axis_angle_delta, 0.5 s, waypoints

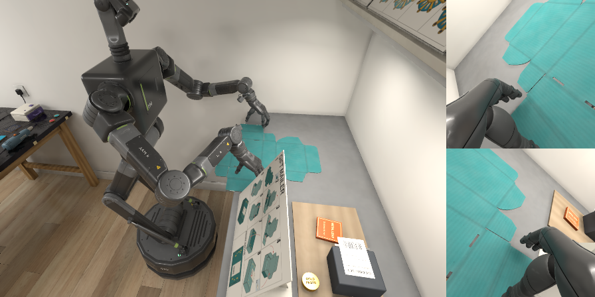R 468 -87 872, -14 1 -99, 99 -10 -14, 94, tips 15 -7 124, 21 102 126, 3 101 125, -12 102 122, -28 101 104. L 481 320 871, -13 4 -99, -95 26 14, 91, tips 15 7 124, 20 -96 127, 4 -101 126, -12 -102 122, -28 -101 104. Base. Camera 491 -794 1606, -14 76 -64, 99 15 -4

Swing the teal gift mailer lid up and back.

right position: 0.0 0.0 0.0; gripper: 9.3; thumb: 0.0 2.1 0.0; index: 0.2 1.9 -0.9; middle: 0.1 2.7 -0.7; ring: -0.2 2.0 -0.6; little: -0.2 -2.7 0.8
left position: 0.0 0.0 0.0; gripper: 9.1; thumb: 0.0 0.0 0.0; index: 0.1 -0.4 -0.1; middle: 0.0 0.0 0.0; ring: 0.0 0.0 0.0; little: 0.0 0.0 0.0
base: 0.0 0.0 0.0
